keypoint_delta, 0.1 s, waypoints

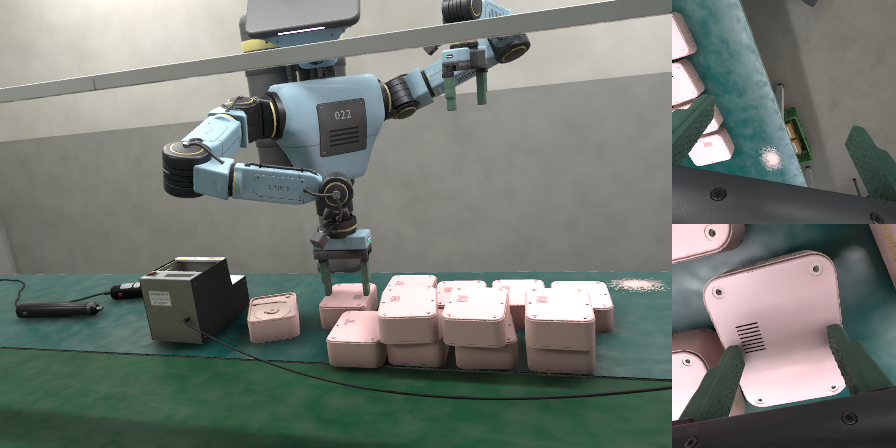R -24 414 1065, 0 100 0, -96 0 27, 70. L 298 81 1307, 0 100 0, 74 0 67, 110. Camera 475, -3 25 97, 99 11 0

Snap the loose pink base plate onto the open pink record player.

R497491492540499486465501511 L500500500
